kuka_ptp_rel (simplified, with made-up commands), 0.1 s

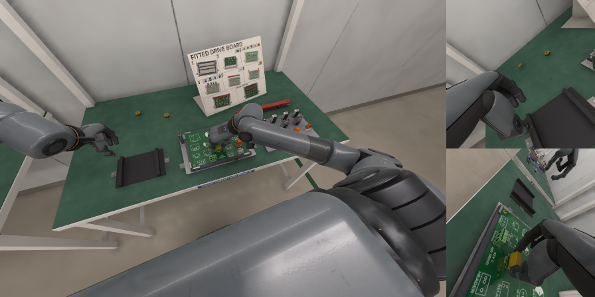R joints 10 58 -32 128 59 -54 -27, 475 -140 40, 21 -1 -98, 29 95 5, 10, tips 16 27 123, 25 63 125, 6 45 63, -14 43 56. L joints 67 91 -71 117 -113 51 -129, 527 229 150, 1 0 -100, -100 6 -1, 35, tips 17 -21 124, 26 -72 125, 6 -72 125, -13 -40 66. Torso joints 647. Base. Head -21 56. Camera 116 -26 578, 52 -20 -83, -36 -93 0

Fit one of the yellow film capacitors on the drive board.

R: PTP_REL {A1 0.11, A2 -0.20, A3 -0.20, A4 -0.09, A5 -0.25, A6 -0.01, A7 0.10}
R: GRIP(0.0)
L: PTP_REL {A1 0.00, A2 0.04, A3 0.01, A4 0.05, A5 -0.01, A6 0.00, A7 0.03}
